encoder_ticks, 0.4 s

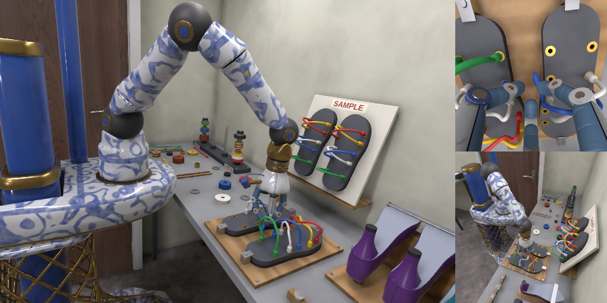R joints 66 39 32 106 -28 45 -74, 390 -297 73, -3 2 -100, 58 81 0, 19, tips 0 -18 146, 15 8 146, -15 9 146. Torso joints 536. Base. Camera -50 -770 451, 50 82 -29, 86 -50 9
2804,2490,2411,3259,1727,2559,1211,19,0,-18,146,15,8,146,-15,9,146,536,0,0,2048

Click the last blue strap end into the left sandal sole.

2759,2548,2392,3199,1730,2624,1234,21,0,-19,147,16,9,147,-16,10,147,536,0,0,2048
